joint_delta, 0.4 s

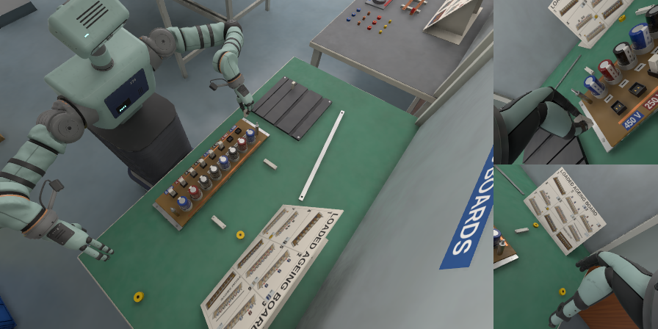R joints 36 86 20 109 119 -115 64, 501 -421 231, 0 0 -100, 100 0 0, 81, tips 13 -10 103, 18 89 104, 3 90 105. L joints 62 74 -31 128 91 -101 87, 525 228 96, 0 1 -100, -99 11 0, 2, tips 13 -28 104, 14 -48 105, 6 -37 53. Torso joints 121. Base. Camera 892 -281 832, -28 37 -89, 84 55 -3

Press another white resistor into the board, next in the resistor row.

R498499502501500500501500t500500500i500500500m500500500 L638343356502491358703498t501489497i502511496m500500500 B500500500
